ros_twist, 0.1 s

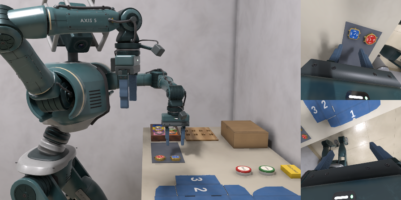R 306 -326 1113, 0 0 -100, 0 -100 0, 110. L 414 105 866, 0 0 -100, -99 -17 0, 50. Base. Camera 463 -1136 1246, -12 98 -16, 99 12 -1

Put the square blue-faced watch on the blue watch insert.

right_twist: {linear: {x: 0.000, y: 0.000, z: 0.000}, angular: {x: 0.00, y: 0.00, z: 0.00}}
right_gripper: {position: 0.110}
left_twist: {linear: {x: 0.011, y: -0.077, z: -0.057}, angular: {x: 0.00, y: 0.00, z: 0.00}}
left_gripper: {position: 0.050}
cmd_vel: {linear: {x: 0.000, y: 0.000}, angular: {z: 0.00}}
